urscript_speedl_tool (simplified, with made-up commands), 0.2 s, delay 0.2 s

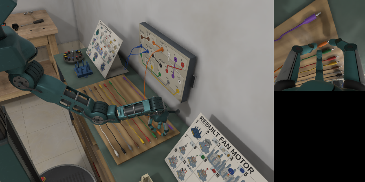R 129 881 758, 1 100 -1, -43 -1 -90, 32, tips 0 -16 153, 35 20 153, -14 8 153. Base. Camera 1766, 1 63 77, 100 -2 0

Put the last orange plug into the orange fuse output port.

speedl(in_tool([0.001, -0.001, 0.011, 0.00, 0.00, 0.00]), a=5)
rq_move(201)
set_thumb([0.000, 0.000, 0.000])
set_index([0.000, 0.000, 0.000])
set_middle([0.000, 0.000, 0.000])
set_base([0.000, 0.000, 0.00])
